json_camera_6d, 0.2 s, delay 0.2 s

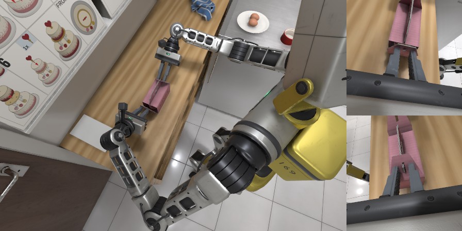R -53 -176 776, -33 91 24, -91 -37 15, 18. L -127 -20 710, 33 -47 82, 92 37 -15, 18. Base. Camera 752, 0 -38 -93
{"right": {"position": [-0.053, -0.176, 0.776], "rotation": [-0.228, 0.173, -0.958, -0.915, -0.375, 0.150], "gripper": 0.018}, "left": {"position": [-0.127, -0.020, 0.710], "rotation": [0.232, -0.800, -0.554, 0.915, 0.372, -0.155], "gripper": 0.018}, "base": [0.000, 0.000, 0.000]}

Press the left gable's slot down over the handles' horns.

{"right": {"position": [-0.053, -0.176, 0.776], "rotation": [-0.228, 0.174, -0.958, -0.915, -0.375, 0.150], "gripper": 0.018}, "left": {"position": [-0.112, -0.055, 0.719], "rotation": [0.230, -0.799, -0.555, 0.916, 0.371, -0.155], "gripper": 0.018}, "base": [0.000, 0.000, 0.000]}
